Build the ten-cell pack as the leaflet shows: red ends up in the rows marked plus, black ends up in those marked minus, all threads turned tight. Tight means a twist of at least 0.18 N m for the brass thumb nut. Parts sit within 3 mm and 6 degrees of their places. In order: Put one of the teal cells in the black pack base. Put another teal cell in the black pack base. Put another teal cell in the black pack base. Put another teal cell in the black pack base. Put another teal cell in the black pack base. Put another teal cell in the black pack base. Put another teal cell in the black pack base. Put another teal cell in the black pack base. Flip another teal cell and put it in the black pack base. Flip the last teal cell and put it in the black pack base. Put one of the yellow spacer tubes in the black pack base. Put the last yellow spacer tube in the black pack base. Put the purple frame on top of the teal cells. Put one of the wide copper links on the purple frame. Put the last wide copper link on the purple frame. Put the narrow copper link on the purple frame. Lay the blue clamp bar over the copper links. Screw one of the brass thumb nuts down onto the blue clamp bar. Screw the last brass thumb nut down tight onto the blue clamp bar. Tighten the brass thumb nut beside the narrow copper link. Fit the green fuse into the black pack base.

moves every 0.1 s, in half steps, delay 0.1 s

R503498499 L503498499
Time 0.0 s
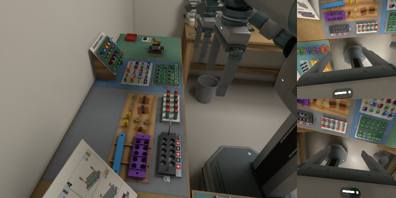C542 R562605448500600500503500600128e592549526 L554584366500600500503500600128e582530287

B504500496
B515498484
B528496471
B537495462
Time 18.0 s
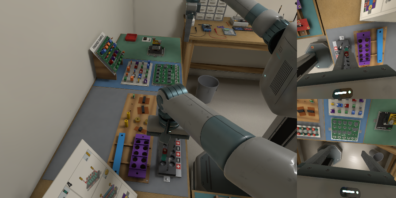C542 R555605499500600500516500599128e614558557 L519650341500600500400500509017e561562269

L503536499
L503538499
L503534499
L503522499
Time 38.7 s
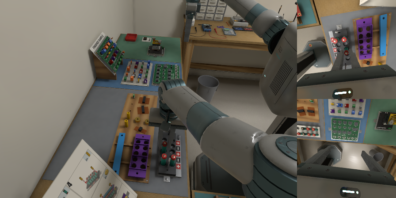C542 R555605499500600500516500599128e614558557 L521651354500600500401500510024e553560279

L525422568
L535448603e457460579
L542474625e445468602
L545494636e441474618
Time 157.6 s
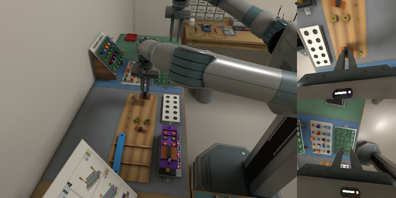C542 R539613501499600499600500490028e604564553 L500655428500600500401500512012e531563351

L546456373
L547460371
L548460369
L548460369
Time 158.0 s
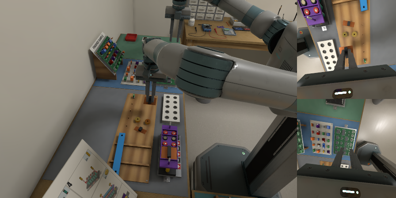C542 R539613500499600499600500490028e604564553 L507647408499600500401499511012e533554331

L548462369500498500500e541474374
L546462368e548478374
L546462368e555478377
L546462368499498497500
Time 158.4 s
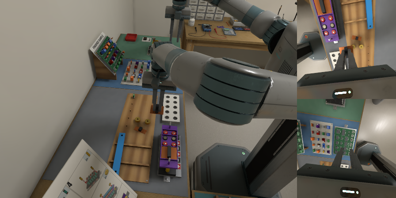C542 R539613500499600499600500490028e604564553 L514641388499600501401499510012e540550309

L547470371
L546484377
L539512394
L528544422
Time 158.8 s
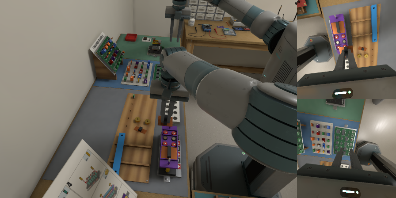C542 R539613500499600499600500490028e604564553 L522636365500600501400500509012e553549284

L518564453e510534469
L510566478
L504548493
hold
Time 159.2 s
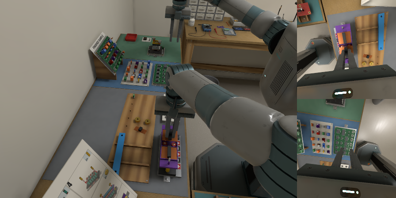C542 R539613500500600499600500490028e604564553 L525645357500600500400500509012e554554280

hold
L503500499
hold
hold
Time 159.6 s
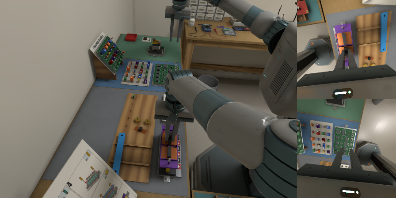C542 R539613500499600499600500490028e604564553 L525648357500600500400500509012e554555280

hold
hold
L502498501
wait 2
L503504499
L501510498
L501514498
L501514498
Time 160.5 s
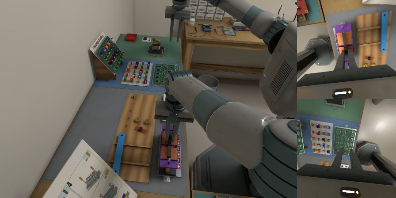C542 R539613500499600499600500490028e604564553 L525648357500600500400500509012e553555280

L503510499
hold
hold
L503500499500500500511
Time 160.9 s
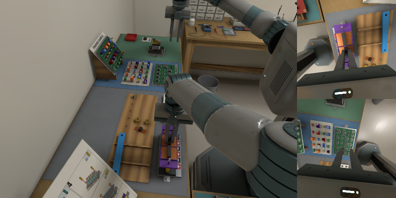C542 R539613500499600499600500490028e604564553 L525650357500600500400500509012e553557281

hold
hold
hold
hold
hold
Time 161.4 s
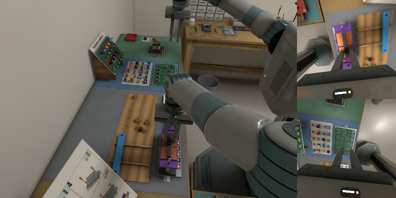C542 R539613500499600499600500490028e604564553 L525651357500600500400500509023e553557281

L503484499
L500468500
L490450510500504500500
L477446522500508500500
L451466544500518500500
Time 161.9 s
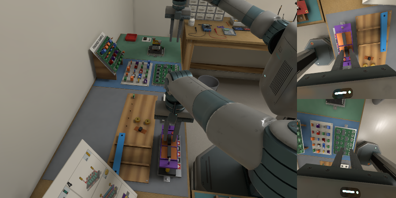C542 R539613500499600500600500490028e604564553 L524646357500600500401500510023e553554281

L431498560500524500500e451498574
L418528572500530500500e439514592
L414542576499530502500
L414550576501530503500
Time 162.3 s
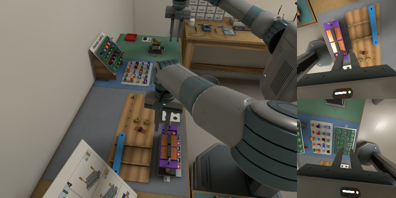C542 R539613500499600500600501490028e604564553 L515644365501600500402501521023e547554290

L417552573501530503500
L426558565501526503500
L439562554501522503500
L460560535501516503500
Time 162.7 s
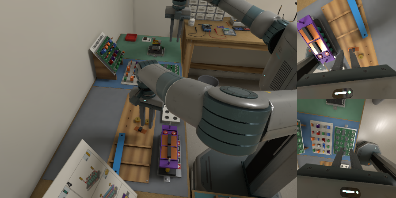C542 R539613500499600500600501490028e604564553 L501653377501600500407501537023e538560305

L478550520
L492532507
hold
hold
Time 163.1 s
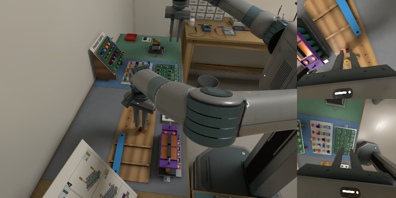C542 R539613500499600499600500490028e604564553 L496662382500600500410500543023e535566311

hold
hold
L499508502500498500500
L497518505501496498500e493510517
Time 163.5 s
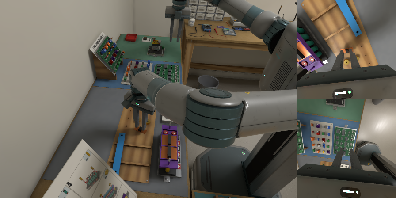C542 R539613500499600499600500490028e604564553 L496663382500600500410500543023e535567311

L497528505
L499528502
L501522498
hold
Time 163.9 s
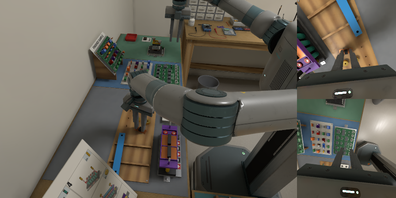C542 R539613500499600499600500490028e604564553 L495667383501600500409501542023e534569313

hold
hold
hold
L503498499500500500477
hold
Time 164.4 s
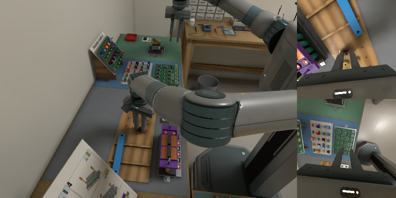C542 R539613500499600499600500490028e604564553 L495668383501600500409500542021e534569313

hold
hold
L501488498
L501472498
L506446497499498502500
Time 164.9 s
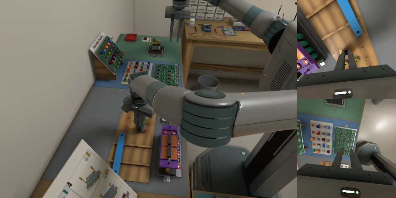C542 R539613500499600499600500490028e604564553 L495667383501600500409501542012e534568313

L516420491500494500500
L538404480500488500500
L564398466500482500500
L586402453500474500500e542432434
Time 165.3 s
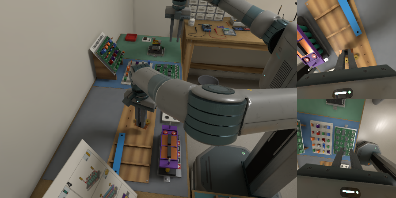C542 R539613500500600499600500490028e604564553 L498655381500600500408500538012e537560308

L600410445500470500500
L607420440501466498500
L612434440499466497500
L599468447499470497500
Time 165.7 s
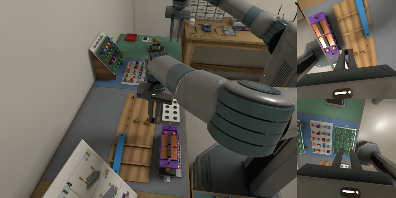C542 R539613500499600499600500490028e604564553 L512642374499600500403499525012e544552298

L576516459499478497500e524498460
L547552476499486497500
L525564488
L510552494
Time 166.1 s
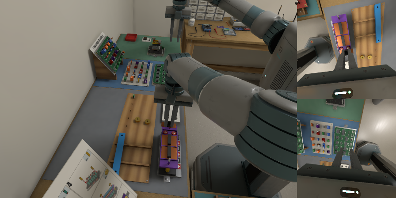C542 R539613500499600499600501490028e604564553 L525641367500600500401500511012e549550289

L506530497
hold
hold
hold
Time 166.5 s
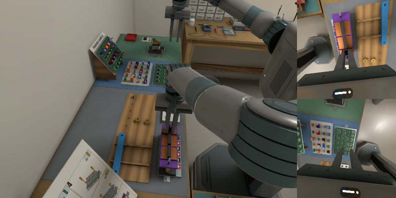C542 R539613500500600499600500490028e604564553 L526648367500600500400500510012e548553289

hold
L500504500
L501508503
L501514503
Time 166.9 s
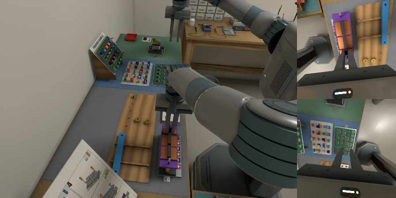C542 R539613500499600499600500490028e604564553 L526648367500600500400500510012e548553289

L502514501
hold
hold
hold
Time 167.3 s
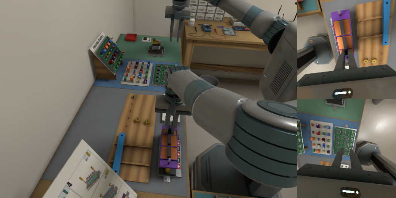C542 R539613500499600499600500490028e604564553 L526650367500600500400500510012e547555289

hold
hold
L503500499500500500511
hold
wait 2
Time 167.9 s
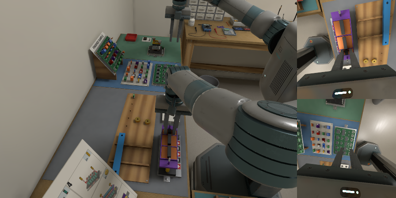C542 R539613500499600499600500490028e604564553 L526651367501600500400501510023e547555289

hold
hold
L501484498502500501512
L498468499
L485448494
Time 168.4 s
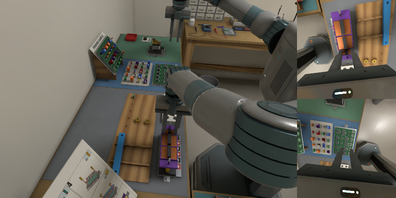C542 R539613500499600499600500490028e604564553 L526650367500600500400500510035e548554289

L467442489
L436460479500498500500e504488502
L407488470498496499500
L387514464499494502500
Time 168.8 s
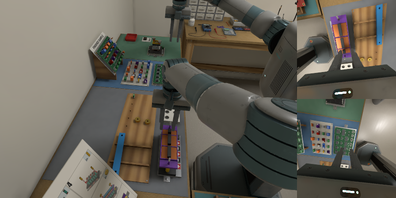C542 R539613500499600499600501490028e604564553 L522642366500600501400500510035e549552288

L380530460499494502500
L380536460
L380538460499496502500e473536529
L382538461499496502500e468538537
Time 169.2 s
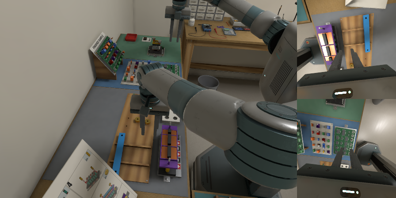C542 R539613500499600500600500490028e604564553 L503646360500600500400500507035e547556290

L384540462499494502500e468540542
L395548466e467546544
L411556470
L441556479
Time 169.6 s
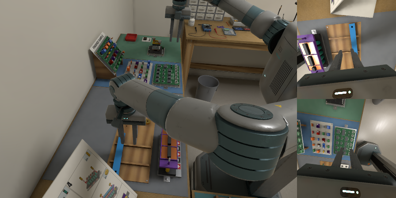C542 R539613500499600500600501490028e604564553 L484652354501600500400501504035e542562296

L464548487501498503500
L485532494
hold
L501504498499500502500
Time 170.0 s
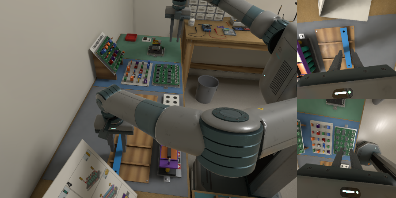C542 R539613500499600500600500490028e604564553 L476661351501600501400501503035e539568299

hold
hold
hold
L502508501
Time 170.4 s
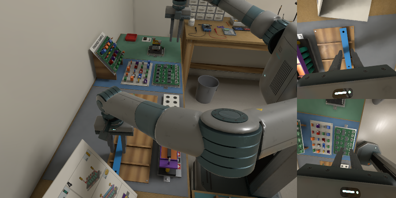C542 R539613500499600499600500490028e604564553 L476661351500600500400500503035e539569299

L502516501
L502524501
L501524498
L501518498
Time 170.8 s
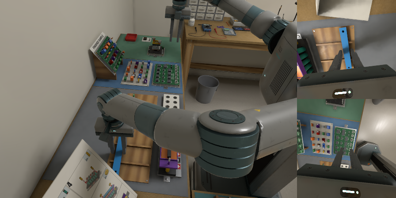C542 R539613500499600499600500490028e604564553 L475665351500600500400500503035e539570300

hold
hold
L503498499
hold
hold
L503498499500500500479
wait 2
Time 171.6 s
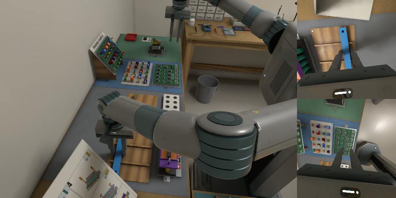C542 R539613500499600499600500490028e604564553 L475666351500600500400500503035e538571300

hold
hold
hold
L503490499
L503474499
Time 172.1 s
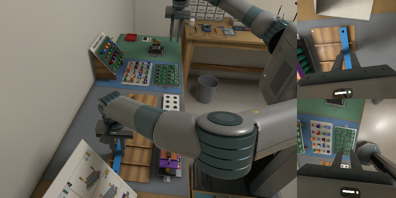C542 R539613500499600499600500490028e604564553 L476666351500600500400500503025e538571300

L507452499
L513430500
L536418501e517452482
L564414503500502500500e527444467
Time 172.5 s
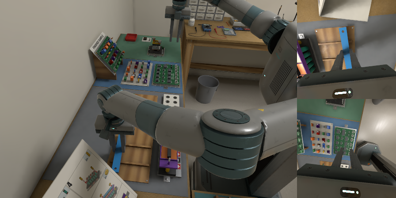C542 R539613500500600499600500490028e604564553 L477659351500600500400500503025e539568298

L593420505500504500500e536444454
L612430503e540452447
L623440503499504497500e543458446
L626446502499506497500e545462447
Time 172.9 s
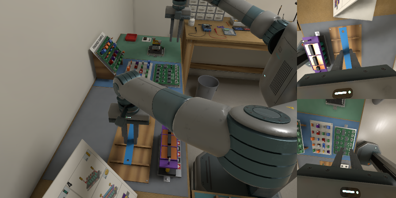C542 R539613500499600499600500490028e604564553 L493645352499600500400499505025e547557289

L628448503
L627448505501506498500
L622460505
L614482504499504497500
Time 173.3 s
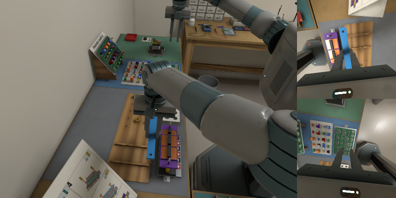C542 R539613500500600499600500490028e604564553 L513637353499600500400499508025e555552280

L591508504499504497500e515498481
L560528503e502508492
L531532501e496510498
hold
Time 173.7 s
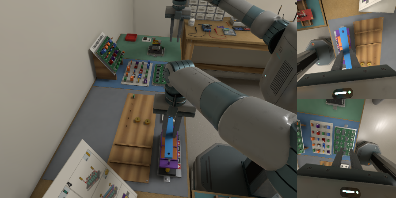C542 R539613500499600499600500490028e604564553 L524640354500600500400500510025e557552278

L507510499
hold
hold
hold
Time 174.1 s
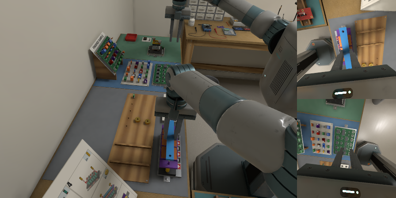C542 R539613500499600500600500490028e604564553 L525641354500600500400500510025e557552277

L503502499
L501508498
L501512498
L503514499
L503508499502500501500
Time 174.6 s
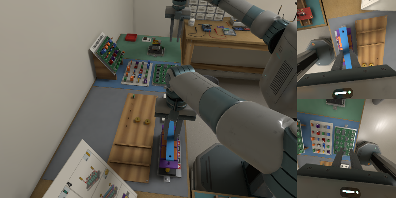C542 R539613500499600499600500490028e604564553 L525643353500600500400500510025e556553278

L503504499
hold
hold
hold
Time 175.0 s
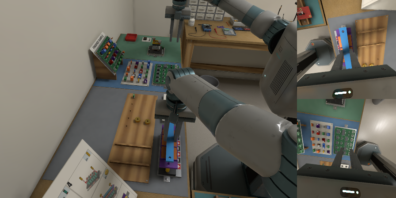C542 R539613500499600499600500490028e604564553 L525644353500600500400500510025e556554277

L503506499
L503514499
L503522499
L502524501
hold
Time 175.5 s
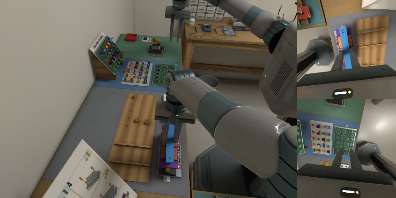C542 R539613500499600499600500490028e604564553 L525646353500600500400500510025e556556277

L500508500
hold
L503500499
hold
hold
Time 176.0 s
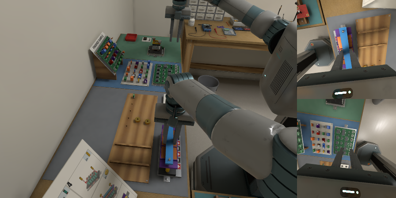C542 R539613500499600499600501490028e604564553 L525648354500600500400500510025e555556277

L503500499500500500512
hold
hold
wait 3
L503482499
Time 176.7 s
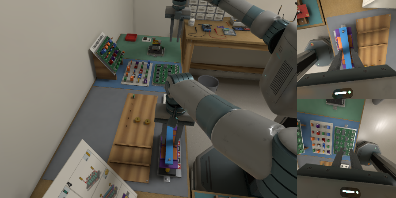C542 R539613500499600499600500490028e604564553 L525648353500600500400500510037e555556277

L499466502
L489450517
L474448536e482468538
L455470562e458476569
